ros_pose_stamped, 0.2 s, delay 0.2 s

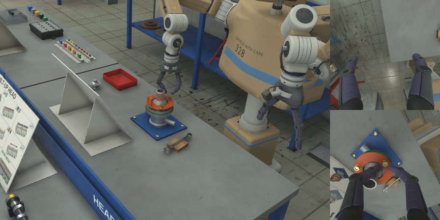R 326 -217 155, 0 0 -100, -83 56 0, 15, tips 0 -16 146, 0 16 146. L 372 428 382, 0 0 -100, 0 -100 0, 126, tips 0 75 146, 0 -74 147. Base. Camera 1099 991 961, -45 -72 -53, -87 50 6
right_pose: {position: {x: 0.3256, y: -0.2172, z: 0.1553}, orientation: {x: 0.471, y: -0.882, z: -0.002, w: 0.000}}
right_gripper: {position: 0.0151}
right_thumb: {thumb_x: 0.0000, thumb_y: -0.0160, thumb_z: 0.1455}
right_index: {index_x: 0.0000, index_y: 0.0157, index_z: 0.1462}
left_pose: {position: {x: 0.3720, y: 0.4279, z: 0.3817}, orientation: {x: 1.000, y: 0.000, z: -0.001, w: 0.000}}
left_gripper: {position: 0.1261}
left_thumb: {thumb_x: 0.0000, thumb_y: 0.0745, thumb_z: 0.1460}
left_index: {index_x: 0.0000, index_y: -0.0741, index_z: 0.1465}
base: {forward: 0.0000, left: 0.0000, turn_left: 0.000}

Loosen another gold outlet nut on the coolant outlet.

right_pose: {position: {x: 0.3630, y: -0.2319, z: 0.1933}, orientation: {x: 0.523, y: -0.851, z: -0.027, w: -0.034}}
right_gripper: {position: 0.0188}
right_thumb: {thumb_x: 0.0000, thumb_y: -0.0176, thumb_z: 0.1455}
right_index: {index_x: 0.0000, index_y: 0.0169, index_z: 0.1462}
left_pose: {position: {x: 0.3716, y: 0.4281, z: 0.3817}, orientation: {x: 1.000, y: 0.000, z: -0.001, w: 0.000}}
base: {forward: 0.0001, left: 0.0002, turn_left: 0.000}
